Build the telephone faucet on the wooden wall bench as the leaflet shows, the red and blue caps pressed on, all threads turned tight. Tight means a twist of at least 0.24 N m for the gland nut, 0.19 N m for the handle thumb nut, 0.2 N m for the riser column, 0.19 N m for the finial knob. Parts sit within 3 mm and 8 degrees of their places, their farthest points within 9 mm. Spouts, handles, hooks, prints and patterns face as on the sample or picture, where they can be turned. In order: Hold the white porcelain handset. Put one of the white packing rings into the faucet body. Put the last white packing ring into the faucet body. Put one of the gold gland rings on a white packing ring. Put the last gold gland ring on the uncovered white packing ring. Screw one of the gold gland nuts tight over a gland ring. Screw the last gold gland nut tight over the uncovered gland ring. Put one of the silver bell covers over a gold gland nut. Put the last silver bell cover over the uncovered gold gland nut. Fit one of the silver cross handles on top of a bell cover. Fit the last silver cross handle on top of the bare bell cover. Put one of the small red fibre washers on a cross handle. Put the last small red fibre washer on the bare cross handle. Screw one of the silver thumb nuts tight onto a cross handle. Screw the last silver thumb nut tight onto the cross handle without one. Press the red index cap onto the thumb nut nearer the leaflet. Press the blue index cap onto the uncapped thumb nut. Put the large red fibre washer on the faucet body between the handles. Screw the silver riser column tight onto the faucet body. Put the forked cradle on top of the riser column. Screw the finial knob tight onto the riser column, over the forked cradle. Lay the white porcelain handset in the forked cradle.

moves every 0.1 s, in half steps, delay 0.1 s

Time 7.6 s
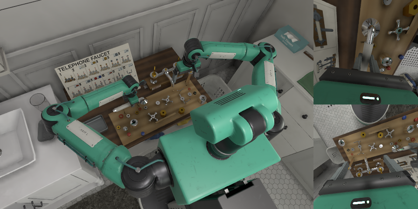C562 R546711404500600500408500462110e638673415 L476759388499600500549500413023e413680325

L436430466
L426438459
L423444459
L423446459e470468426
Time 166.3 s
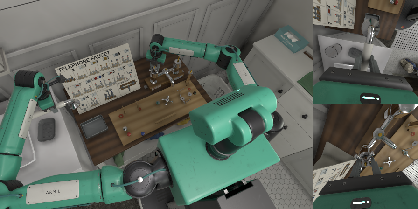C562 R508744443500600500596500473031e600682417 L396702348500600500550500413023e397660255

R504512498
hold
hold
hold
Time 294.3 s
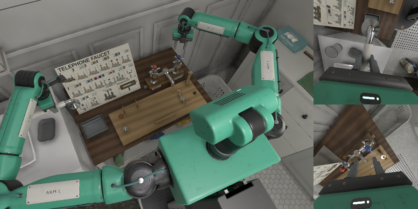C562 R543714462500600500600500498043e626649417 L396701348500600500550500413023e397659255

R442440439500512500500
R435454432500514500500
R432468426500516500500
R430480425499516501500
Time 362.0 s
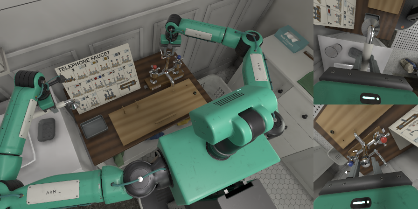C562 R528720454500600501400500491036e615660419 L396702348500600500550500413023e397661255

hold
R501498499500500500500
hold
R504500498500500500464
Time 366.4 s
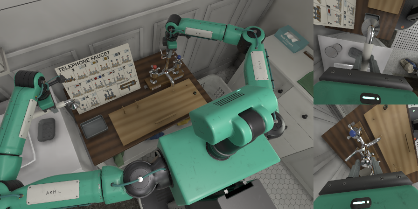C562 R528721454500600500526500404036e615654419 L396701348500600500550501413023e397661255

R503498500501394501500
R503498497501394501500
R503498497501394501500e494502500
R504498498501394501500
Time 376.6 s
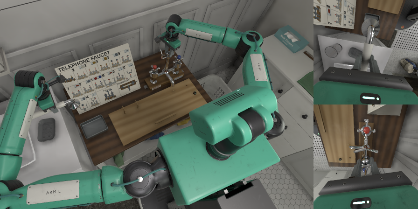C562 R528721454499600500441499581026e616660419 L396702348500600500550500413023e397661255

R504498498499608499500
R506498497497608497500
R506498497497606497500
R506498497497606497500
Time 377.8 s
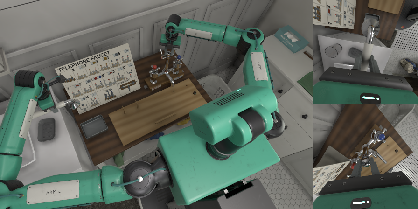C562 R528721455501600501597500475026e615656419 L396702348500600500550500413023e397661255

R503500494497606500500
R503500494499606501500e492492500
R501500496499606501500
R501500496499604501500
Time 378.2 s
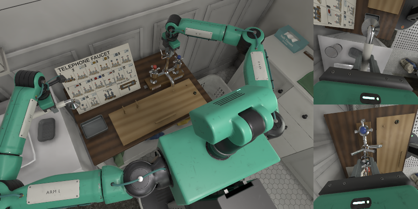C562 R528721455501600501547500412026e615654419 L396701348500600500550500413023e397660255

R501500496499582501500
R501500496499538501500
R501500496499510501500
hold
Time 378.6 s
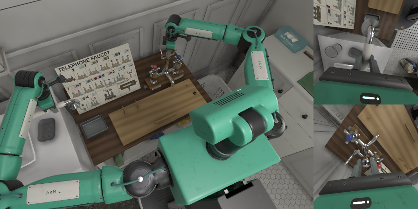C562 R528721454501600501492501400026e615653419 L396702348500600500550500413023e397660255

hold
R501500496499498501510
hold
R501498499
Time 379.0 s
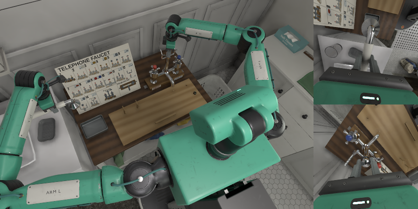C562 R528721454500600500492500400036e615654419 L396702348500600500550500413023e397660255

hold
R504498498500474500500
R504498498500426500500
R504498498500394503500
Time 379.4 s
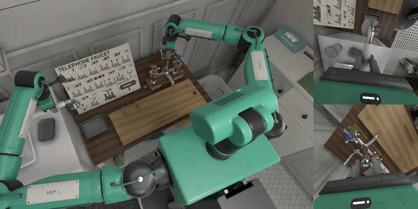C562 R528721454500600500500500400036e614654419 L396702348500600500550500413023e397660255

R504498498500386503500
R504498498500386500500
R503498500501384501500e490506502
R503498500501384501500
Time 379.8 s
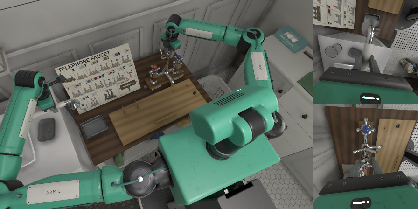C562 R528721454500600500581499442036e615656419 L396701348500600500550500413023e397660255

R504498498501384501500
R504498498499384501500
R504498498499384501500
R501500499501384501500
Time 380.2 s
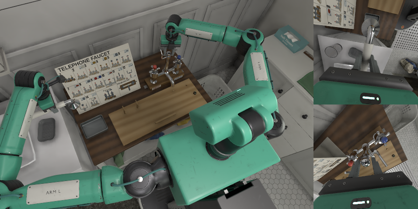C562 R528721454500600500599500516036e615657419 L396702348500600500550500413023e397661255

R501498499501384501500e494504500
R504498498500384503500
R504498498500384503500
R504498498500384500500
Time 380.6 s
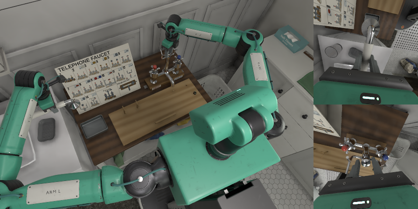C562 R528721454500600500550500587036e616659419 L396702348500600500550500413023e397660255

R501498499500384500500
R501498499500386500500e496500499
R504498498500386503500
R504498498500384503500
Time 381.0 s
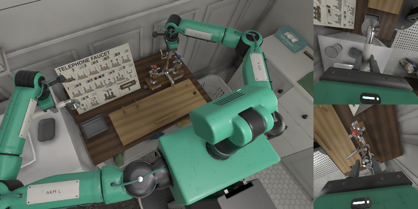C562 R528721454501600500464500593036e615659419 L396702348500600500550500413023e397660255

R504500498500384500500
R504498498500384500500
R501498499500384500500
R503498500501412501500
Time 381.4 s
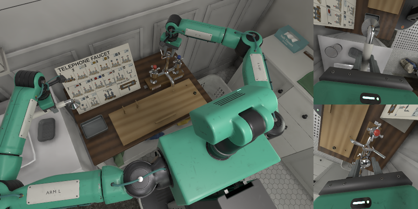C562 R528721454500600500402500520036e615661419 L396702348500600500550500413023e397660255

R504498498499458501500
R504498498
R501498499500500500500
hold
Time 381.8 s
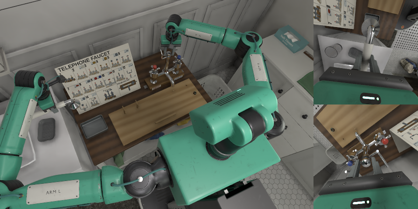C562 R528721454500600499400500490036e616662419 L396702348500600500550500413023e397660255

R504498498501500501464
R504498498
R504498498500502500500
hold
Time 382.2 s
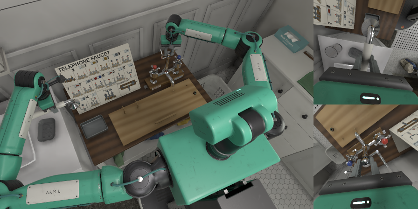C562 R528721454500600500400500490026e616662419 L396702348500600500550500413023e397660255

R504498498500524500500
R504498498500566500500e492490500
R503498497501594499500
R501498499501602499500
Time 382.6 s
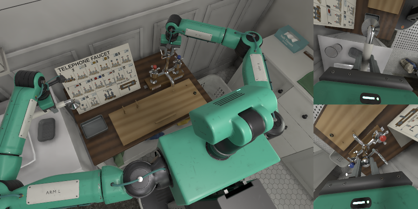C562 R528721454500600500401500514026e616660419 L396702348500600500550500413023e397661255

R503498497500604500500
R504498498500604500500
R504498498500606500500
R503498497500606500500
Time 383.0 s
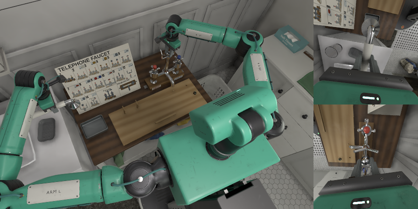C562 R528721454499600501440499580026e616660419 L396702348500600500550500413023e397661255

R503498497500610500500
R503498497500612500500
R503498497499614499500
R504498498497616500500e492496500
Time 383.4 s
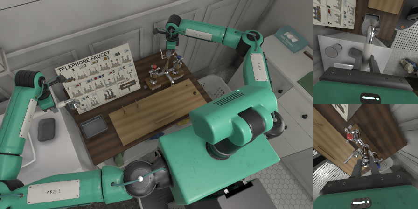C562 R528721454500600501511499599026e616659419 L396702348500600500550500413023e397661255

R506498497499606501500
R507498495499588501500
R508498494497562500500
R505498494499534499500
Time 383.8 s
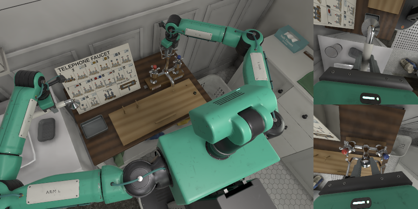C562 R527721455499600501572499570026e616658419 L396702348500600500550500413023e397661255

R504498496
hold
hold
R504498496499512499510
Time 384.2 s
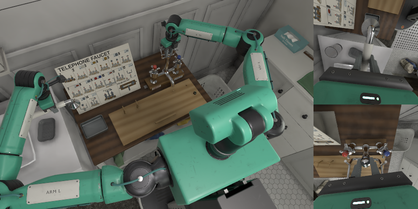C562 R528721455499600501578500562026e616658419 L396702348500600500550500413023e397661255

hold
hold
hold
hold
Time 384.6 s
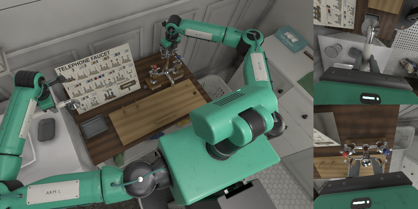C562 R528721454500600501580499559036e615658419 L396701348500600500550501413023e397661255

hold
hold
R504480498
R504462498
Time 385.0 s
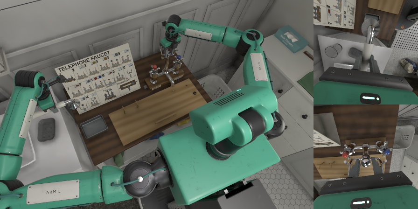C562 R528721454500600501581499558036e615658419 L396702348500600500550500413023e397661255

R506440497
R511430494
R531442487
R557466479
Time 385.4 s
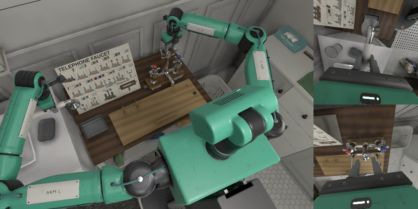C562 R528710454500600501581499558036e617653418 L396702348500600500550500413023e397661255

R584480471e579490488
R601486465e593490482
R605488463
R603488462
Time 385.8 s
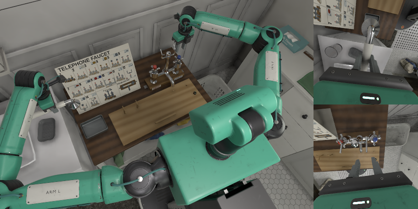C562 R548704447500600501581500558036e640650414 L396701348500600500550500413023e397660255

R602488463
R602488463500500500500
R605488463
R606488462
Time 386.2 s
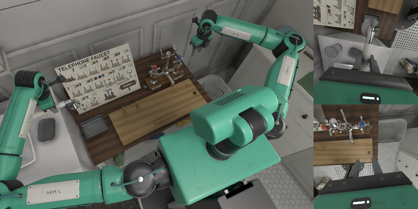C562 R567702440500600501581500558036e656651407 L396702348500600500550500413023e397660255

R603488462
R602488463e581508439
R601488465
R595488465
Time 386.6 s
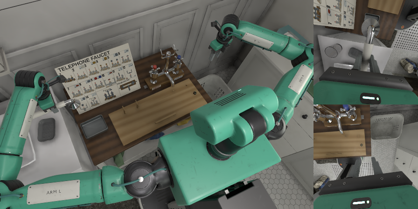C562 R590700432499600501581500558036e676653394 L396701348500600500550500413023e397661255

R571492473
R545494484
R521496492
hold
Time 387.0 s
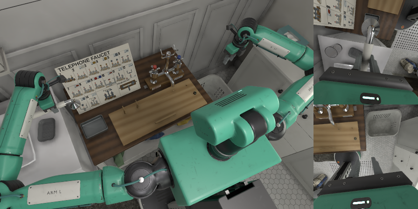C562 R605698426499600501581500559036e688657382 L397701348500600500550501413023e397661255

hold
hold
L514494505
L530494517
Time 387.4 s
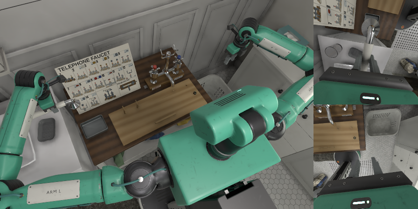C562 R606698426500600500581500558036e688657382 L396702348500600500550500413023e397661255

L552494538
L571492552
L582490559e497480574
L584490559
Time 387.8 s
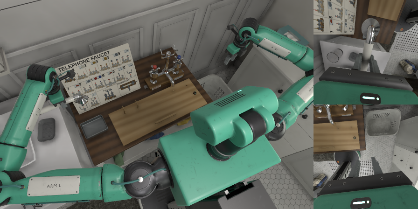C562 R606698426500600501581500558036e688657382 L407701356500600500550500413023e396659264

R503498497 L586490560
L584492559
L584492559
L583492560
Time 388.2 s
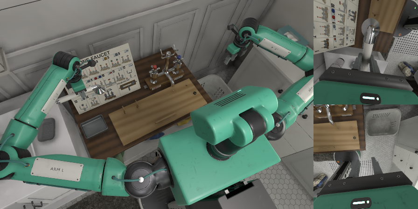C562 R606698426500600500581500558036e688657382 L426700370499600500550500413023e396655282

L583492560e521484590
L584490559e528482594
L584490559e530484588
L582492559e538490592
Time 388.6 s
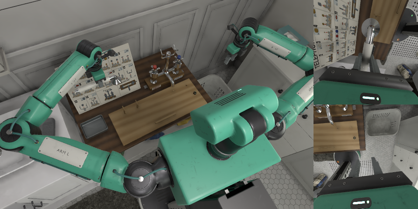C562 R606698427500600500581500558036e688657382 L444698384500600500550500413023e401652302

L582492559e543490592
L582492559e547488587
L584492559e551488583
L583490558
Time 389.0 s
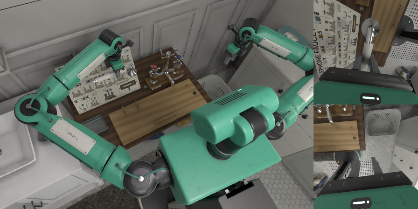C562 R606698427500600500581500558036e688657382 L463697398500600500550500413023e410649321

L582490559
L582492559
L582492559
L580490558
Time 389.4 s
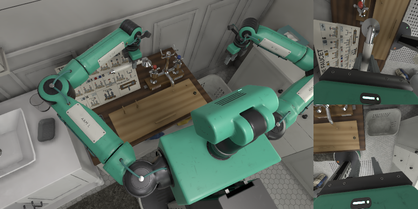C562 R606698427500600500581500558036e688657382 L482696412500600500550500413023e424647339

L582490559
L582492559
L580492558
L582490559
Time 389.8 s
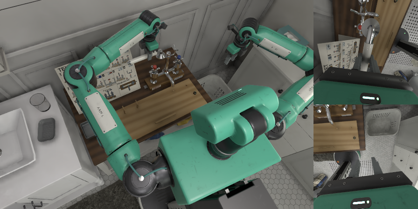C562 R606698427500600500581500558036e688657382 L501695426500600500550500413023e441647353

L582490559
L582492559
L579498559
L574508555
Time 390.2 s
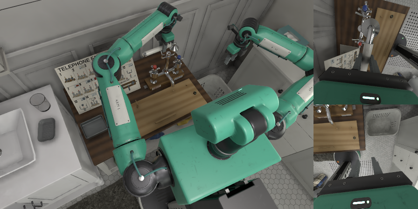C562 R606698427500600500581500558036e688657382 L520694439500600499550500413023e464647364

L558528543
L542544531
L520542516
L504534504
